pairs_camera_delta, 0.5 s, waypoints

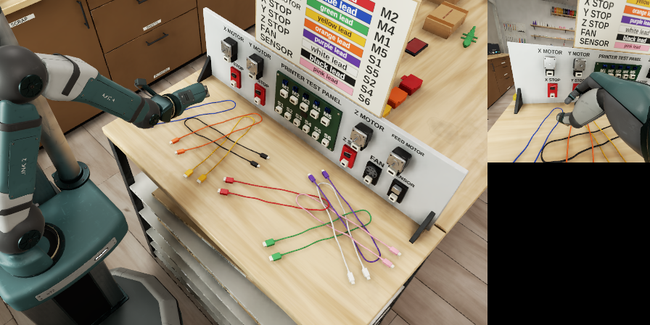R -140 -194 1267, 2 -8 100, 92 -38 -5, 13, tips 15 27 125, 15 67 126, 7 44 75. Base. Camera 1009, -1 -62 -78

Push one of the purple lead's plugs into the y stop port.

position x=+45 y=+19 z=-39 rotation rx=-27.9 ry=+6.9 rz=-23.3 grip=-1 thumb thumb_x=+0 thumb_y=-1 thumb_z=+0 index index_x=-1 index_y=+0 index_z=-1 middle middle_x=+0 middle_y=+0 middle_z=+0 | base forward=+0 left=+0 turn_left=+0.0
